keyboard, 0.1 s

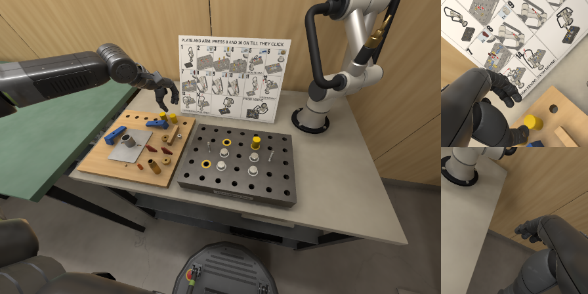R 469 252 101, 0 100 0, 37 0 93, 96, tips 15 -12 123, 21 106 124, 4 106 125, -13 107 122, -28 104 102. L -205 380 488, 0 100 -1, -43 -1 -90, 35, tips 14 -22 124, 24 -72 125, 7 -72 125, -10 -40 66, -21 -39 59. Base. Head 12 44. Camera 494, -3 80 60, 100 3 0

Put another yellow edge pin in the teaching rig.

L> a1 f7 x1
